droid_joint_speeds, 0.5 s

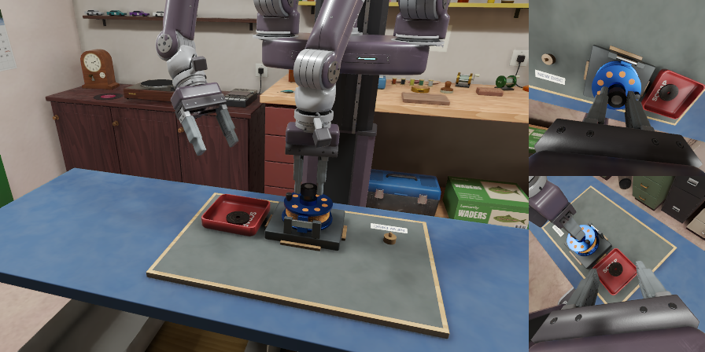R joints 19 38 34 90 83 38 30, 501 -196 179, 36 52 -77, 81 -58 -1, 66. L joints -24 57 23 66 0 35 -148, 501 -4 111, 0 0 -100, 14 -99 0, 32. Torso joints 893. Base. Camera 1166 93 441, -87 -25 -42, -28 96 1

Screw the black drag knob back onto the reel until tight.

[0.00, 0.00, 0.00, 0.00, 0.00, 0.00, 0.00, 0.30, -0.01, -0.01, 0.00, 0.00, -0.02, 0.00, -0.42, 0.76, 0.000, 0.000, 0.000, 0.000]
